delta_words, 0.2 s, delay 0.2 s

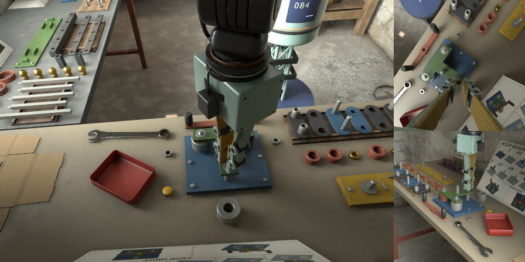R 48 464 321, 0 100 0, 53 0 -85, 18. Camera 562, -4 76 65, 100 5 0

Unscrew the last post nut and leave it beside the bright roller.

R up 1 ccw 24 open 10
